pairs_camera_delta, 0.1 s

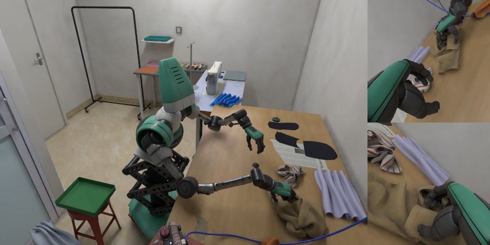R 482 372 1106, 28 82 50, 96 -24 -13, 44, tips 15 17 124, 24 76 125, 6 76 125, -10 40 66, -21 39 60. L 411 158 1305, 16 94 31, -57 -17 80, 42, tips 15 -18 125, 24 -75 125, 6 -75 126, -10 -40 66, -21 -39 60. Base. Camera 1731, -1 -86 -51

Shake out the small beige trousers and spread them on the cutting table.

R: position x=+0 y=+6 z=+3 rotation rx=+0.0 ry=+0.1 rz=+0.0 grip=+1 thumb thumb_x=+0 thumb_y=+0 thumb_z=+0 index index_x=+0 index_y=+0 index_z=+0 middle middle_x=+0 middle_y=-1 middle_z=+0 ring ring_x=+0 ring_y=+0 ring_z=+1 little little_x=+0 little_y=+0 little_z=+0 | L: grip=+1 thumb thumb_x=+0 thumb_y=+0 thumb_z=+0 index index_x=+0 index_y=+0 index_z=+0 middle middle_x=+0 middle_y=-1 middle_z=-1 ring ring_x=+0 ring_y=+0 ring_z=+0 little little_x=+0 little_y=+0 little_z=+0 | base forward=+0 left=+0 turn_left=+0.0
